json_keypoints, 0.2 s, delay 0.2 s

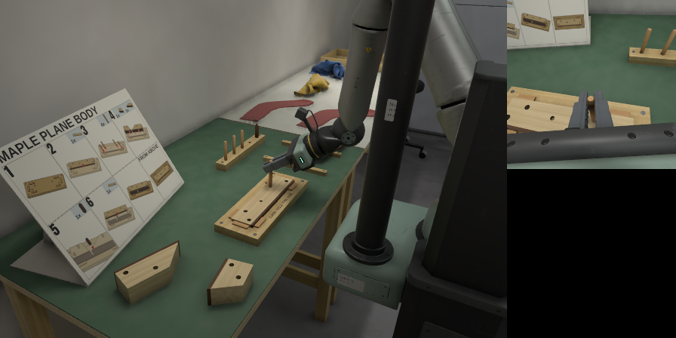R 153 462 891, -21 81 -54, 97 25 0, 8. Camera -656 66 1365, 77 42 -47, 48 -88 1
{"arm": {"points": [178.5, 364.3, 956.5, 139.2, 458.3, 891.5, 166.6, 465.5, 891.5]}}

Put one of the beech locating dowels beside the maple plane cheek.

{"arm": {"points": [178.4, 364.2, 947.1, 143.2, 459.3, 882.1, 162.5, 464.3, 882.1]}}
